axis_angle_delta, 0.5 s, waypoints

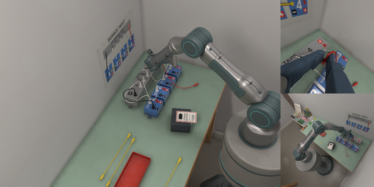R 744 -251 179, 34 -66 -67, -83 -54 11, 10. Camera -12 893 1447, 41 -52 -75, -83 -56 -7

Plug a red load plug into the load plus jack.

position: 5.7 -9.0 -4.2; rotation: -0.16 -0.76 -0.63 10.6; gripper: 0.0
